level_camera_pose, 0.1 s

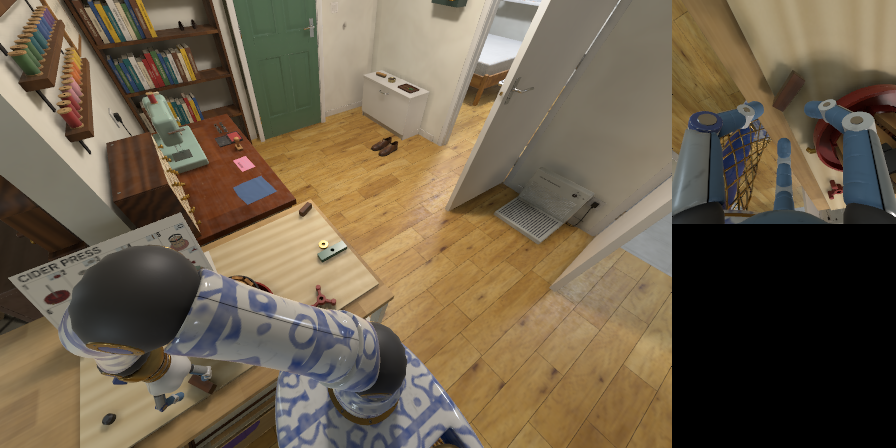R -369 735 119, 1 100 0, 33 0 94, 54, tips 0 -35 146, 30 17 146, -30 17 146. Base. Camera 856, 0 75 66, 100 0 0
R408684280501600500533500594054t500500500i500500500m500500500 B500500500

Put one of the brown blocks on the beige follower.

R408691280499600500535501594053
